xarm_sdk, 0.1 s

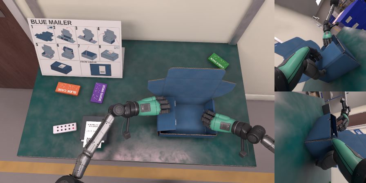R 532 -124 803, 60 12 -79, 0 99 15, 30, tips 15 24 124, 21 70 126, 4 69 125, -13 70 122, -28 72 109. L 545 114 880, 29 -48 -83, 1 87 -49, 43, tips 15 -18 124, 21 -77 125, 4 -75 125, -12 -76 122, -27 -78 109. Base. Camera 210 210 1848, 40 1 -91, 2 -100 0
right.set_servo_cartesian([531.9, -123.7, 802.9, 169.3, 36.1, 173.6])
right.set_gripper_position(268)
right.move_thumb(15.3, 24.2, 124.3)
right.move_index(20.9, 69.5, 125.7)
right.move_middle(3.9, 69.4, 125.4)
right.move_ring(-12.7, 69.6, 122.0)
right.move_little(-27.9, 71.6, 109.1)
left.set_servo_cartesian([545.4, 114.1, 880.4, -149.3, 14.8, -172.1])
left.set_gripper_position(383)
left.move_thumb(14.9, -17.9, 124.3)
left.move_index(21.4, -76.9, 125.2)
left.move_middle(4.0, -75.4, 125.2)
left.move_ring(-12.4, -76.1, 121.8)
left.move_little(-27.1, -78.3, 109.0)
base.move(0.0, 0.0, 0.0)

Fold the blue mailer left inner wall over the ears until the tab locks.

right.set_servo_cartesian([533.4, -126.6, 786.7, 169.0, 38.0, 173.9])
right.set_gripper_position(262)
right.move_thumb(15.4, 24.0, 124.3)
right.move_index(21.0, 69.4, 125.6)
right.move_middle(3.7, 69.8, 125.4)
right.move_ring(-12.7, 69.8, 121.5)
right.move_little(-27.9, 72.1, 109.1)
left.set_servo_cartesian([546.9, 109.4, 870.5, -154.3, 16.3, -173.0])
left.set_gripper_position(377)
left.move_thumb(15.1, -18.2, 124.3)
left.move_index(20.4, -75.9, 125.2)
left.move_middle(4.0, -75.7, 125.3)
left.move_ring(-12.4, -76.2, 121.7)
left.move_little(-27.2, -78.2, 109.0)
